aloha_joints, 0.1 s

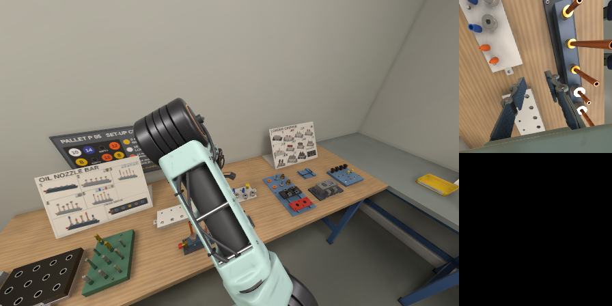R joints -30 39 -41 110 36 45 59, 491 -22 114, 0 0 -100, -100 2 0, 44. Torso joints 404. Base. Camera 3 102 740, 77 -31 -55, -37 -93 0
[-0.518, 0.677, -0.722, 1.922, 0.629, 0.781, 1.028, 0.32, 0.404, 0.000, 0.000, 0.000]

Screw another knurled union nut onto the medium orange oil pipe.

[-0.351, 0.677, -0.595, 1.853, 0.526, 0.773, 0.583, 0.32, 0.404, 0.000, 0.000, 0.000]
